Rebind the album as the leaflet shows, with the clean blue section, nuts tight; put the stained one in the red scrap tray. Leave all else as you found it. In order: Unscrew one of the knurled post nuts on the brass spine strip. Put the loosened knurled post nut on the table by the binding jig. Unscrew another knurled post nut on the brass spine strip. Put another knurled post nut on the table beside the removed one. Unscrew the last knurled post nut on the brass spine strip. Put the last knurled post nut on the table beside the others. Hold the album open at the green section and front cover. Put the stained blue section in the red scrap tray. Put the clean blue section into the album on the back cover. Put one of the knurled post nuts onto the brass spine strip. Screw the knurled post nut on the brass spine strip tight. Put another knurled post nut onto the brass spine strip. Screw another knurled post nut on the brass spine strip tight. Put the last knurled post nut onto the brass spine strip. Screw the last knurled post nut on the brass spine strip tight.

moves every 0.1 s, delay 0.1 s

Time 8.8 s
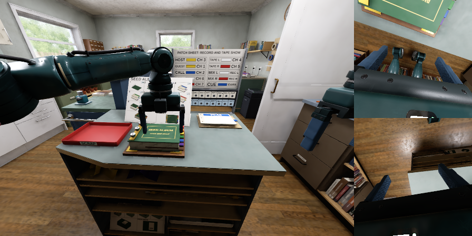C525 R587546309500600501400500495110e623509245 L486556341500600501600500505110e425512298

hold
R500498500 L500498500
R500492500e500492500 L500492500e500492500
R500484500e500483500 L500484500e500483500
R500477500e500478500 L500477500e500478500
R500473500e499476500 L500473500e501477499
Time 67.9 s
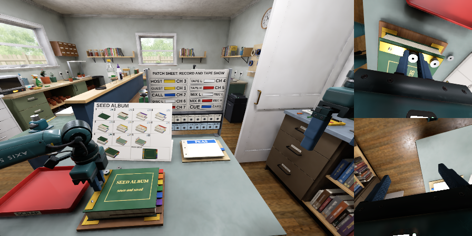C525 R587546309500600501400500495110e623509245 L429601322500600500475500597020e375547271

L501500501500439499500
L501500502500439499500
L501500502499439499500
L501500502500438499500
L500500500500438499500e499497500
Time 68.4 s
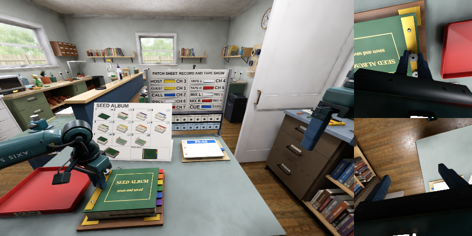C525 R587546309500600501400500495110e623509245 L430601322500600500400500508019e375548271

L500500500500440499500
L500500500499439499500
L501500500499439499500
L501500500499439499500
L501500500500439498500e499498500
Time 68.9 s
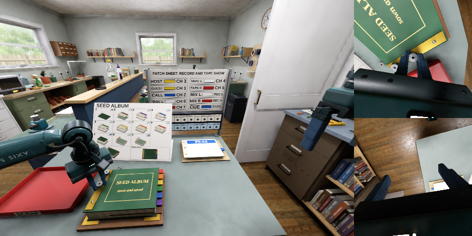C525 R587546309500600501400500495110e623509245 L429601322499600500439499420019e375547271

L501500500500439498500
L501500501500439499500
L501500501499443499500
L501500501500463499500
L501500501500490499510
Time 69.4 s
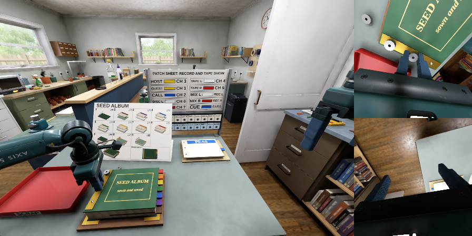C525 R587546309500600501400500495110e623509245 L429601322499600500543500410019e375547271

L501500502501522500507
L501500501501547500500e499497501
L500500500501560501500
L500500500501561501500
L500500500500561501500
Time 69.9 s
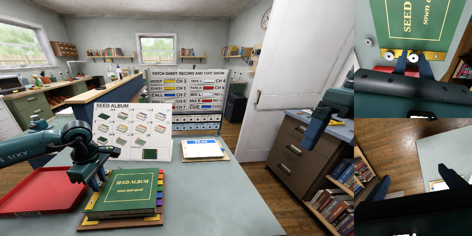C525 R587546309500600501400500495110e623509245 L430601322500600500478500402026e375547271

L500500500500561501500
L500500500501561500500
L500500500501561500500e498497499
L500500500501561501500
L500500500501561501500
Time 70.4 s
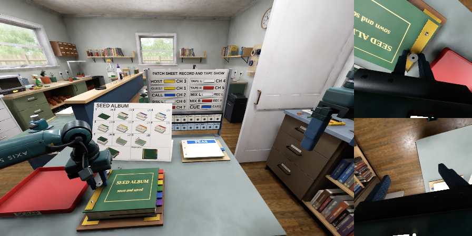C525 R587546309500600501400500495110e623509245 L430601322500600500401500489026e375547271

L500500500500561501500
L499500500501562501500
L500500500501562501500
L500500500501561501500e500498501
L500500500500561501500
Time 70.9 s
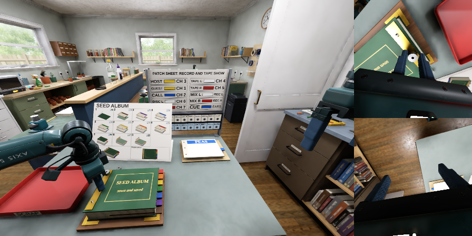C525 R587546309500600501400500495110e623509245 L430601322500600500437500578026e375548271

L500500500500561500500
L500500500500562500500
L500500500501562501500e500498501
L500500500501562501500
L500500500501561501500
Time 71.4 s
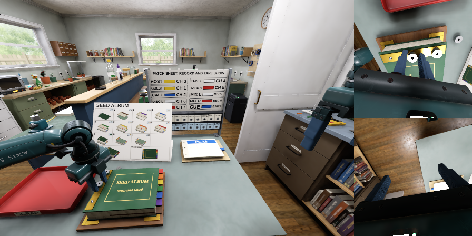C525 R587546309500600501400500495110e623509245 L430601322500600500554500584026e375547271

L500500500500560501500
L500500500500562501500
L500500500500561500500e500498501
L500500500501561500500
L500500500501561501500
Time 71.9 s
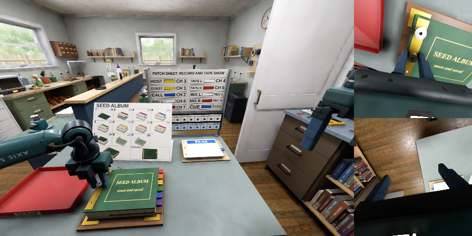C525 R587546309500600501400500495110e623509245 L430601322500600500599500489026e375547271

L500500500501557501500
L500500500500536501500
L500500500500514500500
L500500500
hold
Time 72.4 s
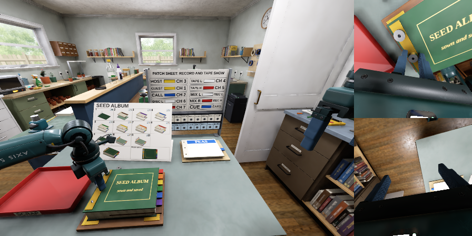C525 R587546309500600501400500495110e623509245 L430601322500600500579500439026e375547271

hold
hold
L500500500500499500489
L500500500500495500500
L500500500500475500500
L500500500499453500500e500498501
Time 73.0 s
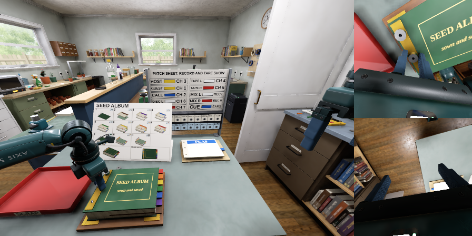C525 R587546309500600501400500495110e623509245 L430601322500600500583500445026e375548271

L500500500499442499500
L500500500500439499500
L500500500500438499500
L500500500499438499500e499497501
L501500500499439499495
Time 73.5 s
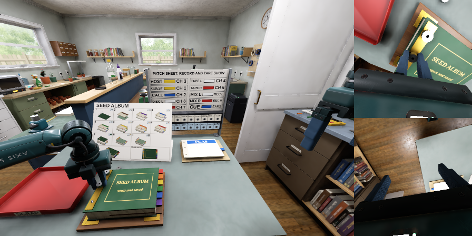C525 R587546309500600501400500495110e623509245 L429601322500600500589500546020e375548271

L501500500499439499500
L501500500500440499500
L500500501500439499500
L500500501500439499500e499498500
L500500501500438499500
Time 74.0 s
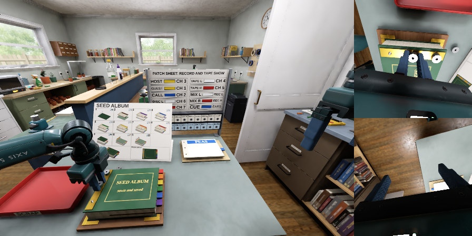C525 R587546309500600501400500495110e623509245 L429601322500600500497500600019e375547271

L500500501500439499500
L500500501500440499500
L500500501500439499500
L500500501499439499500e499498500
L500500501499439499500
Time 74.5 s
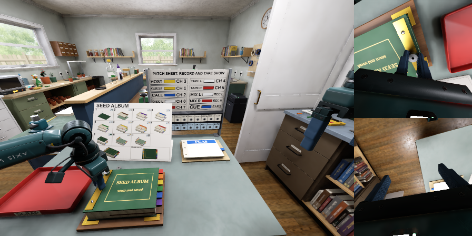C525 R587546309500600501400500495110e623509245 L429601322500600500409500541019e375548271

L500500501500438499500
L500500501500438499500
L500500501500439499500e499498501
L500500501499439499500
L500500501499439499500
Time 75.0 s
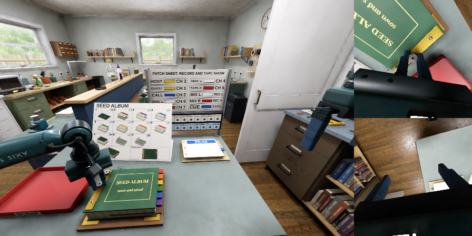C525 R587546309500600501400500495110e623509245 L430601322500600500431500428019e375547271

L500500501500439499500
L500500501500439499500
L500500501500438499500e499498500
L500500501499442499500
L500500501499463499500
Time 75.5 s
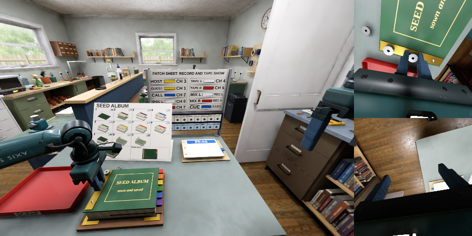C525 R587546309500600501400500495110e623509245 L430601322500600500524500403019e375547271

L500500501500490500510
L500500501501522500507
L500500500500547500500
L499500500500559501500
L500500500501562501500e499498500
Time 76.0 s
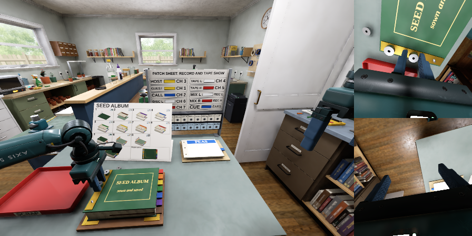C525 R587546309500600501400500495110e623509245 L430601322500600500501500400026e375547271

L500500500501562501500
L500500499501561501500
L500500500501560500500
L500500500500561500500
L500500500500562501500e499497501
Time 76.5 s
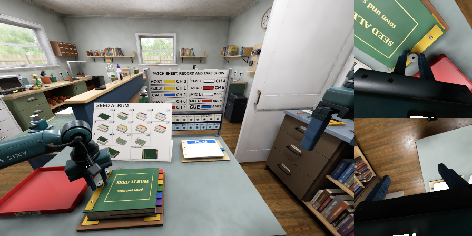C525 R587546309500600501400500495110e623509245 L429601322500600500406500466026e375548271

L500500500501562501500
L500500500501561501500
L500500500501561501500
L500500500501561500500
L500500500501561500500e499498500
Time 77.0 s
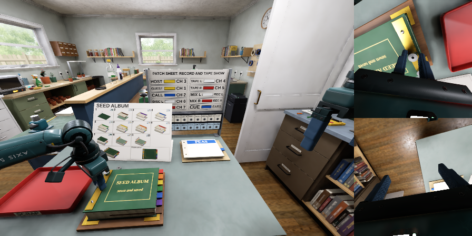C525 R587546309500600501400500495110e623509245 L430601322500600500422500562026e375547271

L500500500501561501500
L500500500501561501500
L500500500500561501500
L500500500500561501500
L500500500500561501500
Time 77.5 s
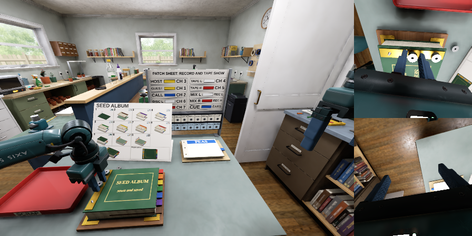C525 R587546309500600501400500495110e623509245 L430601322500600500522500598026e375547271

L500500500501561501500e499497501
L500500500501561500500
L500500500501561500500
L500500500500561501500
L500500500500562501500
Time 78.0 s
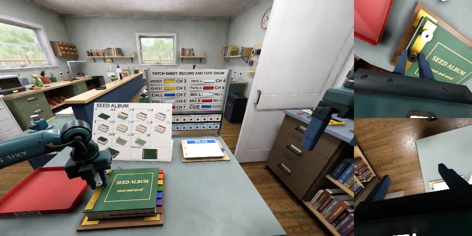C525 R587546309500600501400500495110e623509245 L430601322500600500599500512026e375547271

L500500500501561501500e500498501
L500500500501556501500
L500500500501537501500
L500500500500514500500
hold
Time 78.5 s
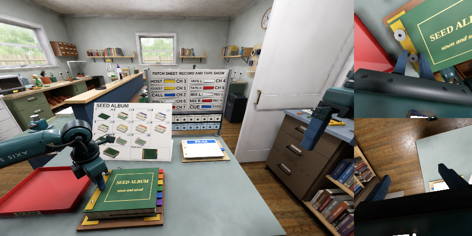C525 R587546309500600501400500495110e623509245 L430601322500600500579500439026e375547271

hold
L500500500500499500489
L500500500500495500500
L500500500500474500500
L500500501499452500500
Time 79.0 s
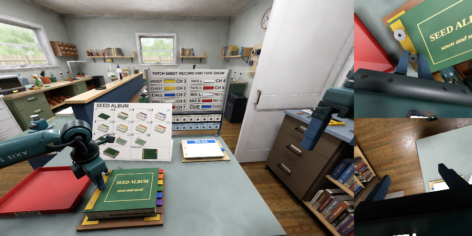C525 R587546309500600501400500495110e623509245 L430601322500600500583500444020e375547271

L500500500499441499500
L500500500500439499494e499498499
L500500500500439499500
L500500500499438499500
L500500500499438499500
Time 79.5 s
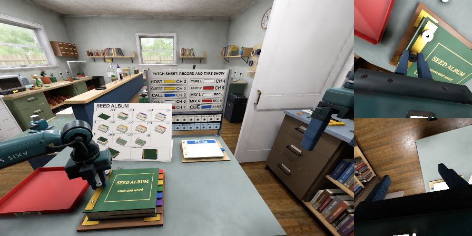C525 R587546309500600501400500495110e623509245 L429601322499600500583501556020e375547271

L500500500500439499500e499498500
L501500501500439499500
L501500501500439499500
L501500501500439499500
L501500501500439499500
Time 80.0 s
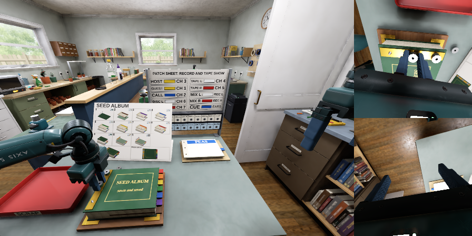C525 R587546309500600501400500495110e623509245 L429601322499600500497500600020e375547271

L501500501500439499500e499498500
L501500501500439499500
L500500501500439499500
L500500501500438499500
L500500500499439499500e499498501
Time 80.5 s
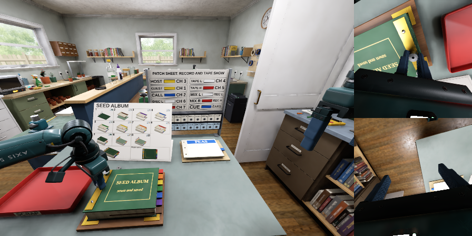C525 R587546309500600501400500495110e623509245 L430601322500600500404500530019e375547271

L500500500499439499500
L500500500499439499500
L500500500499440499500
L500500500499439499500
L501500500500438499500e499498501
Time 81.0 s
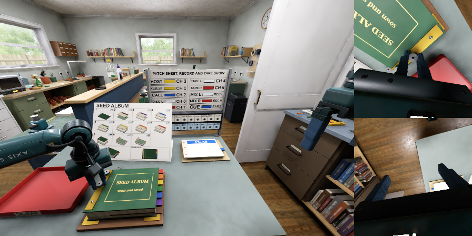C525 R587546309500600501400500495110e623509245 L429601322500600500423500436019e375547271

L500500500500438499500
L501500500499439499500
L501500500499439499500
L501500501499443499500e499499500
L501498501500464499500
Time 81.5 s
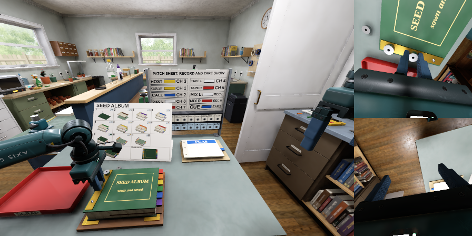C525 R587546309500600501400500495110e623509245 L429601322500600500525500403019e375547271

L501497501500486500500
hold
hold
L501499501501501499500
hold
hold
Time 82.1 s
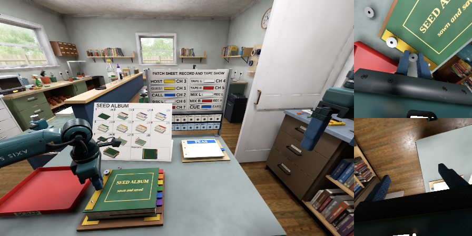C525 R587546309500600501400500495110e623509245 L430600322500600499546500411019e375547271

L501493501501523500500
L501487502501546500500
L502486505501555501500
Re500500499 L503489510501555501500e506494509
L505494516500555501500e509494513
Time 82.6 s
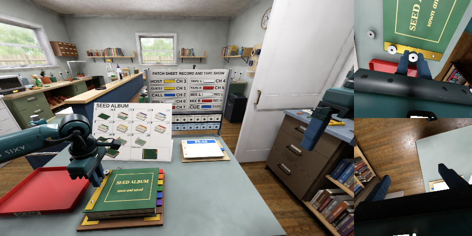C525 R587546309500600501400500495110e623509245 L430596323500600500495500400019e376546272

L507498522501554501500
L509500527501555501500
L510500530501555501500
L511500531501555500500
L511500531501555500500
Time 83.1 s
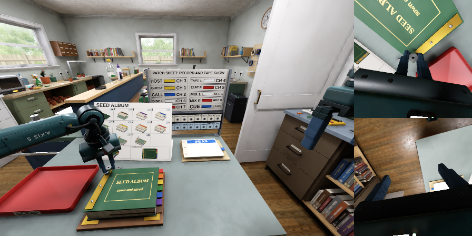C525 R587545309500600501400500495110e623508245 L434594337500600500408500460019e385544284

L511501531501556500500
L510502530501555501500
L509505526502555501500
L507510521502555500500
L505517515501555500500e511504508
